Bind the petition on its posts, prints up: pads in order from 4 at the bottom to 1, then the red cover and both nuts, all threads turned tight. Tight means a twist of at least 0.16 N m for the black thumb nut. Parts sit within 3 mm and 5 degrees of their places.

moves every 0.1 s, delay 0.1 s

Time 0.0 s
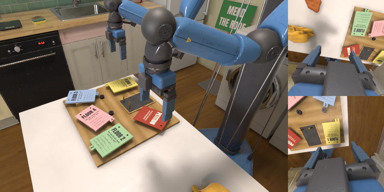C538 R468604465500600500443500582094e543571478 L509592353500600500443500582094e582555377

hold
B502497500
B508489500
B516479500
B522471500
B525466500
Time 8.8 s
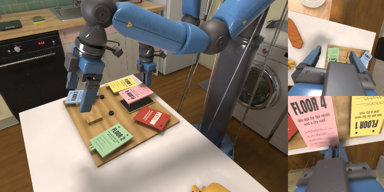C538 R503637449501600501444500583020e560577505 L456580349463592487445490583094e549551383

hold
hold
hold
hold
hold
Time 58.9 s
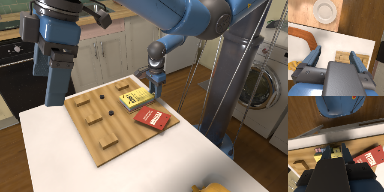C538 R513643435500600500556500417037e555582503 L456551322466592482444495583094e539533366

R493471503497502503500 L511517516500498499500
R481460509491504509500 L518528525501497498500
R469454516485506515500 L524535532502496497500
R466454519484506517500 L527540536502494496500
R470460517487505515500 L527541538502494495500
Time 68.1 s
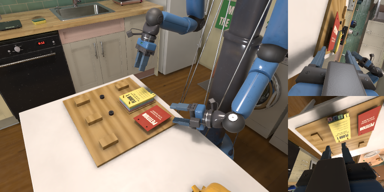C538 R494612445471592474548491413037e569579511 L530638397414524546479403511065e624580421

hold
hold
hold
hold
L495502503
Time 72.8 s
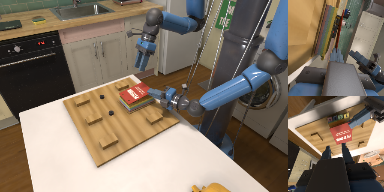C538 R494612445471592474548491413037e569579511 L506634431418505556490401494002e617583406

L500503500
L500505500
L500505500
L500504500
L500504500
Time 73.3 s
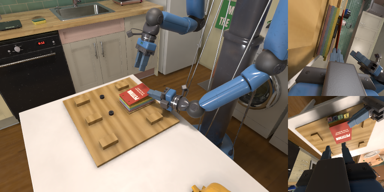C538 R494612445471592474548491413037e569579511 L506636431418505556490401494002e616583406

L500503500
L500502500501500500500
L500501500
hold
hold
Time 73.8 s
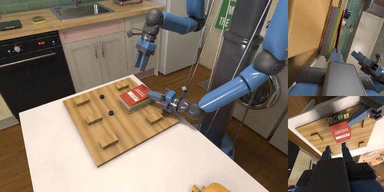C538 R494612445471592474548491413037e569579511 L506637431418505556490401493002e614583406

L500500500500500500510
L500500500500500500507
hold
hold
L503501501
L507501503
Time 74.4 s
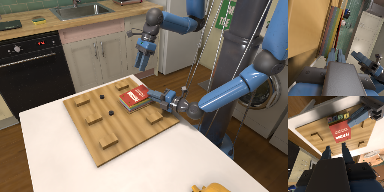C538 R494612445471592474548491413037e569579511 L506637431418504557490401493009e614583406

L511500505
L515500506
L517499507
L518499508
L515500506
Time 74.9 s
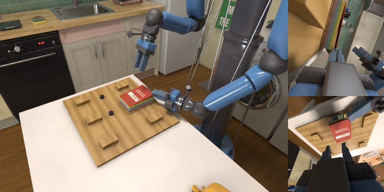C538 R494612445471592474548491413037e569579511 L512637434418505556490401493007e621582406

L511500504
L506500503
hold
hold
hold
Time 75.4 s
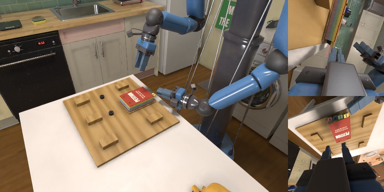C538 R494612445471592474548491413037e569579511 L517637436418505556490401493007e625582406

R492505492501505499500 L500491500498502501529
R483512482502511497500 L501481501496505504500
R473519473504521494500 L503476502490513509500
R466524465505530491500 L505476502482522514500
R463526461504537488500 L508479499475528517500
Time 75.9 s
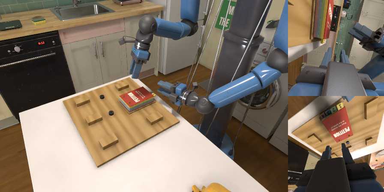C538 R483620433473596488518493402037e552583497 L519628437430505571504401511036e626582408

R463527460503542486500 L512483495470531517500
R465526460501541486500 L514487491467529515500
R468525462499538488500 L515491489466527514500
R474526469498531490500 L516493487463525513500
R480528477497523493500 L516494484459521512500
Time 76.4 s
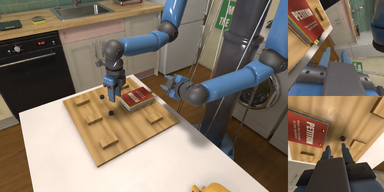C538 R466634413493600503451499413037e528578472 L525621432464538585542425551036e620582408

R490525487497514496500 L515494481457516510500
R498519496498507498500 L513493479456511509500
R501512501499503500500 L512492478457505508500
R501505501 L512491477461500507500
L511489477468496507500
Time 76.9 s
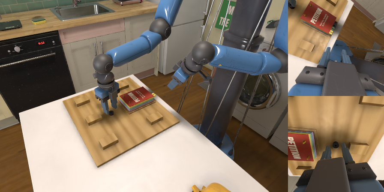C538 R462644409500600501435500424037e519572464 L533617420468589532563495578036e630581406

L509489479475494506500
L508490483483495503500
L506492488491497502500
L504496493
hold
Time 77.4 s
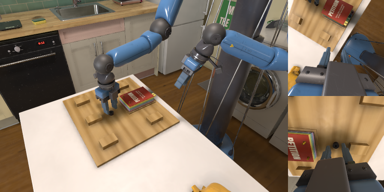C538 R462644409500600500436500424037e519573464 L537612412461592504557521580036e637579403

hold
hold
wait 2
R500504501
R500507501
R500508500
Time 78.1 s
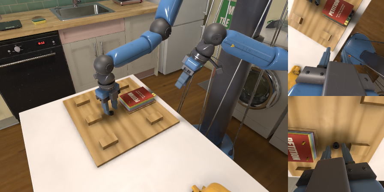C538 R462646409500600501436500424037e519573464 L538612412461592504557521580036e638579403

R500508500
R500507500
R500505500
hold
hold
